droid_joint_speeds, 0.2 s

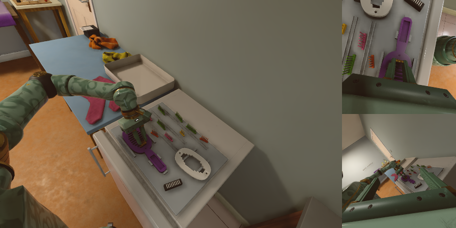R joints 21 56 20 128 -70 70 -29, 384 -195 335, 31 95 -5, 87 -30 -39, 110. L joints 73 69 -68 115 -110 86 -63, 436 288 50, 8 -42 -90, -98 -17 0, 18. Torso joints 277. Camera 300 -51 613, 42 53 -74, 84 -54 10

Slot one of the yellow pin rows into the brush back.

[0.00, 0.00, 0.00, 0.00, 0.00, 0.00, 0.00, 0.00, -0.02, -0.02, -0.01, -0.04, 0.02, -0.02, -0.06, 0.90, 0.000]
